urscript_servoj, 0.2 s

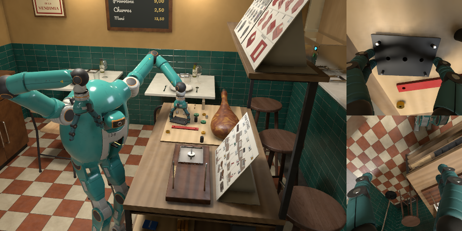R joints 16 130 23 113 137 -95 -53, 301 -320 1194, 0 0 -100, 0 100 0, 126, tips 0 -75 146, 12 74 147, -12 74 147. L joints 74 126 -92 126 -81 58 23, 241 503 911, 0 0 -100, 98 17 0, 115, tips 0 68 146, 12 -64 147, -12 -64 147. Torso joints 471. Base. Camera 1212 -988 1767, -51 75 -42, 82 57 1
servoj([0.2743, 2.2662, 0.4051, 1.9801, 2.3860, -1.6535, -0.9227]) # right
rq_move(0) # right
set_thumb([0.000, -0.075, 0.146]) # right
set_index([0.012, 0.074, 0.147]) # right
set_middle([-0.012, 0.074, 0.147]) # right
servoj([1.2982, 2.1999, -1.6140, 2.2001, -1.4191, 1.0066, 0.4075]) # left
rq_move(23) # left
set_thumb([0.000, 0.068, 0.146]) # left
set_index([0.012, -0.064, 0.147]) # left
set_middle([-0.012, -0.064, 0.147]) # left
set_torso([0.471])
set_base([0.000, 0.000, 0.0000])

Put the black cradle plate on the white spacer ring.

servoj([0.2654, 2.2690, 0.4046, 1.9789, 2.3859, -1.6484, -0.9266]) # right
servoj([1.3851, 2.1976, -1.5775, 2.2220, -1.3930, 1.1173, 0.4035]) # left
rq_move(53) # left
set_thumb([0.000, 0.050, 0.149]) # left
set_index([0.012, -0.050, 0.149]) # left
set_middle([-0.012, -0.050, 0.149]) # left
set_torso([0.472])
